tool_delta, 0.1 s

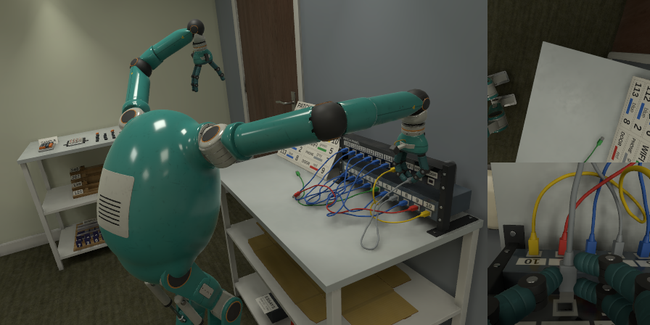R 455 454 940, 5 99 9, -48 -5 88, 8, tips 0 -13 144, 12 12 146, -12 10 146. L -178 179 1548, 7 98 17, 81 -15 56, 126, tips 0 75 145, 12 -74 147, -12 -74 147. Base. Camera 1413, -4 35 94, 99 11 0

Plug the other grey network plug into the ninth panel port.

R491498501501500500492t500522490i500483492m500482491 L500500500 B500500500
